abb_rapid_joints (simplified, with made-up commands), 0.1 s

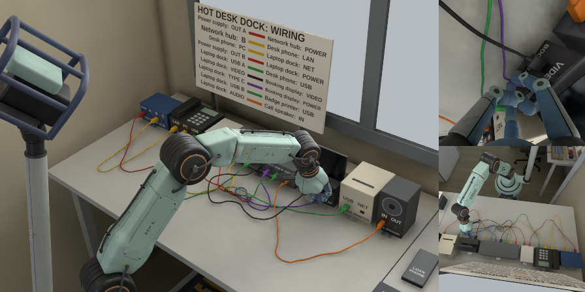R joints 22 25 75 15 51 -29, 617 -203 41, 32 0 -95, 95 0 32, 14, tips 0 28 102, 8 2 146, -8 3 146. Torso joints 41. Base. Camera -504 -884 1179, 59 56 -58, 65 -76 -7
MoveAbsJ [22.3,24.5,74.9,15.4,51.0,-28.9], v10, fine, tool0;
g_MoveTo 14.1;
Set_thumb [0.0,28.1,101.9];
Set_index [8.3,2.1,145.8];
Set_middle [-8.0,2.5,145.9];
Set_torso [41.4];
Set_base [0.0,0.0,0.0];

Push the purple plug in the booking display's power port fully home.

MoveAbsJ [22.1,25.1,73.9,15.3,50.9,-28.6], v40, fine, tool0;
g_MoveTo 25.6;
Set_index [4.2,16.1,146.8];
Set_middle [-7.9,16.4,148.0];
Set_base [0.1,-0.1,0.0];
